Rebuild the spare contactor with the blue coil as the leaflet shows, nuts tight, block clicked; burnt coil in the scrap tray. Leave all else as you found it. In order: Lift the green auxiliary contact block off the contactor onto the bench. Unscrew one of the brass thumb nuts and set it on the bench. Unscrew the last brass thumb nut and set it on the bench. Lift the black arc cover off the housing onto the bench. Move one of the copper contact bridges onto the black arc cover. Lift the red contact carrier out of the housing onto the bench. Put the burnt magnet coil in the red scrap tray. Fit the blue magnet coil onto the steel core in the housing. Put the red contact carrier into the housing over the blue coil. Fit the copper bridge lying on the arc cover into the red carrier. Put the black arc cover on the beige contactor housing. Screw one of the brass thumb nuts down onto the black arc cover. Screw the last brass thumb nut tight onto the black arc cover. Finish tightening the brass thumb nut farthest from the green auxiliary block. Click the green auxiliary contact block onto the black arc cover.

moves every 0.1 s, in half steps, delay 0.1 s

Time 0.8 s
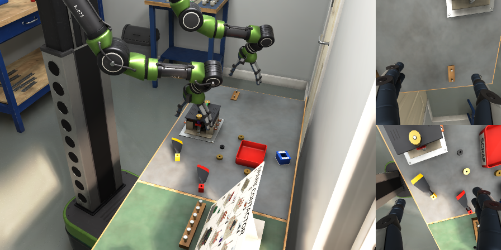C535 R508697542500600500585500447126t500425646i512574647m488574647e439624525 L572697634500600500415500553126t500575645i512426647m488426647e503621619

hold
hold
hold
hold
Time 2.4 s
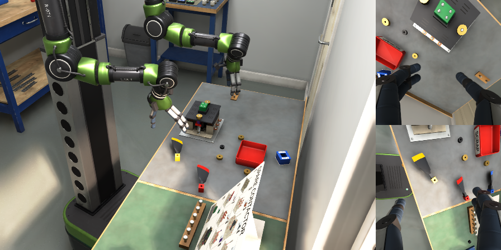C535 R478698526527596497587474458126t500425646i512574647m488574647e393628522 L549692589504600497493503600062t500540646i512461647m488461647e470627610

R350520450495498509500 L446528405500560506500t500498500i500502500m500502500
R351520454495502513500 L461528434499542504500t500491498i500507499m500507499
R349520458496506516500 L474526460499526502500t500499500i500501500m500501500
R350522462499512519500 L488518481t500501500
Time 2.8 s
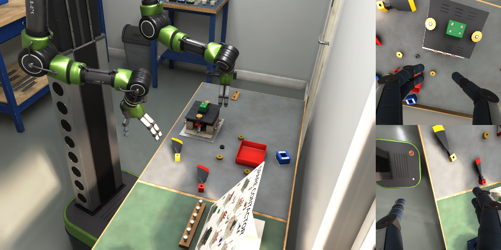C535 R456702519523597495588478459126t500425646i512574647m488574647e377626524 L542696576500600497521503598050t500533645i512466646m488466646e467627609

R351522469500518522500 L495512492499506502500
R367522479502520522500
R387520487503522520500
R417516494504518517500
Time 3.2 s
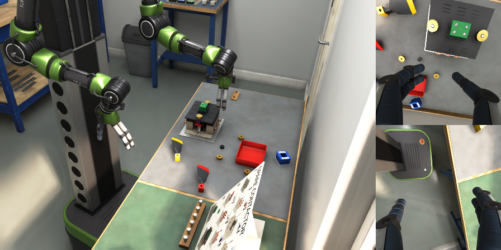C535 R432705514510599495586488450126t500425646i512574647m488574647e364621533 L541699574499600497525503597053t500536645i512465646m488465646e468627608

R442514500504514512500
R468508501503508508500
R487504501500504504500
hold
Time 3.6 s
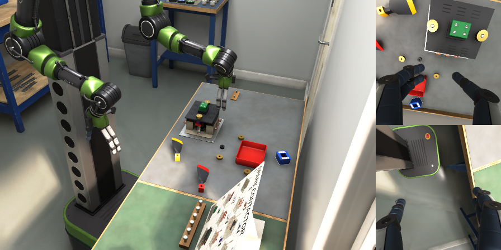C535 R422708513503600497582496443126t500425646i512574647m488574647e362619539 L541699575499600497525503597053t500536645i512465646m488465646e468627608

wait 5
L497498501
hold
hold
hold
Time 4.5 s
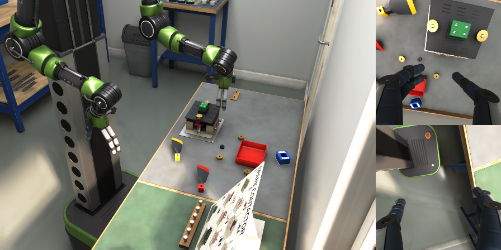C535 R422708513503600497582496443126t500425646i512574647m488574647e362619539 L541698575499600497525503597053t500536645i512465646m488465646e467627608

B496501498
B485505494
B470511487
L493496508 B457516482
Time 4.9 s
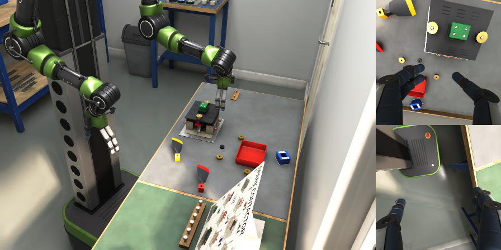C535 R418708517502600497581497442126t500425646i512574647m488574647e357619545 L538699576498600498526503596053t500536645i512465646m488465646e464628612

B450519479
B450519479
B456516482
L508502495500500500500 B469511487
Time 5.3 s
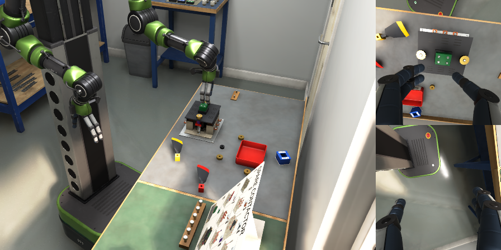C535 R400707534503600496578495437126t500425646i512574647m488574647e345619561 L523698587499600497532503595053t500536645i512465646m488465646e454628624

L511504489 B486505493
hold
hold
hold
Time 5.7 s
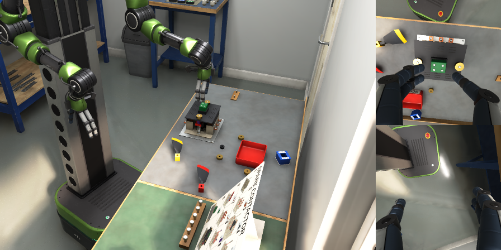C535 R397708538503600496577496436126t500425646i512574647m488574647e340619569 L521698589499600497533503594053t500536645i512465646m488465646e451627629

hold
hold
hold
hold
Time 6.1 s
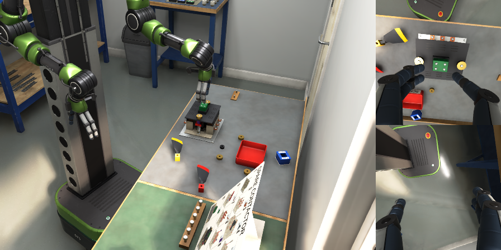C535 R397708538502600496577496436126t500425646i512574647m488574647e340619569 L521698589499600497533503594053t500536645i512465646m488465646e451628629

hold
hold
hold
hold
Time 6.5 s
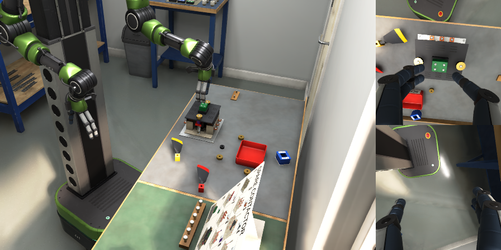C535 R397708538502600496577496436126t500425646i512574647m488574647e340619569 L521698588499600497533503594053t500536645i512465646m488465646e451627629

hold
L500518504
L504538501
L506556500
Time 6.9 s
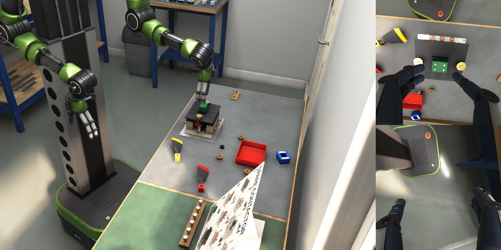C535 R397708538502600496577496436126t500425646i512574647m488574647e340619569 L521700589499600497533503594053t500536645i512465646m488465646e451627629

L504558500t500496500i500504500m500504500
L502552501t500488500i500512500m500512500
L500538500t500488500
L497522501t500496499i500503499m500503499
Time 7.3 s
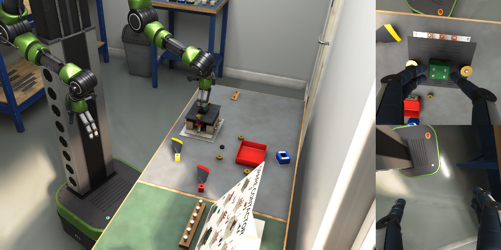C535 R397708538502600496577496436126t500425646i512574647m488574647e340619569 L522710589499600497533503594037t500528646i512474647m488474647e454627626

L497510501498500499500t500485495i500510497m500510497
Lt500472488i500520493m500520493
Lt500465483i500527490m500527490
Lt500467484
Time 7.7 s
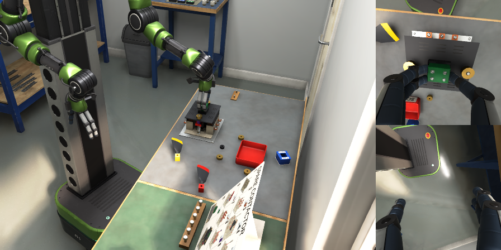C535 R397708538502600496577496436126t500425646i512574647m488574647e340619569 L522711589499600496533504594034t500526644i512475645m488475646e454627626

Lt500466484i500528490m500528490
L496490499t500467484
L496472499
L495452507
L491436522
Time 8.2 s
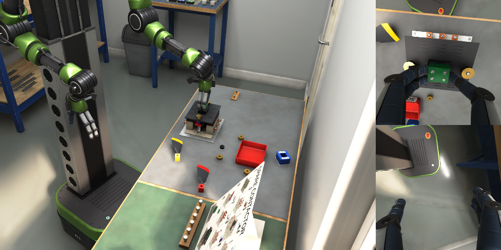C535 R397708538502600496577496436126t500425646i512574647m488574647e340619569 L522709589499600496533504594033t500525644i512475646m488475646e453627627

L485448556
L476470598
L469502632
L464532651
